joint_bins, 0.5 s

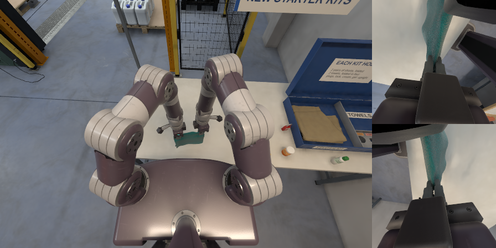R joints -18 48 20 106 3 11 -89, 370 -87 968, -8 -1 -100, 97 24 -8, 8. L joints -25 33 47 91 13 13 -64, 345 45 968, -7 -2 -100, -97 -23 7, 10. Torso joints 900. Base. Head 0 62. Camera 7 0 1757, 47 0 -88, 0 -100 0

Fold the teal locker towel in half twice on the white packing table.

122 127 131 131 148 126 143 11 137 131 127 122 120 136 97 16 128 128 128 128 128 128
